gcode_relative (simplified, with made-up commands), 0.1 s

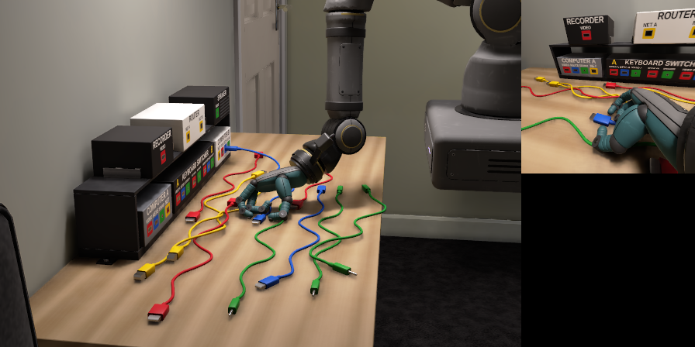R 443 61 760, 12 71 -70, 99 -16 0, 15, tips 14 20 91, 14 59 92, 5 37 63. Base. Camera 239 1168 1165, 17 -95 -28, -98 -18 -1

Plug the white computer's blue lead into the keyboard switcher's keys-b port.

G4 P0
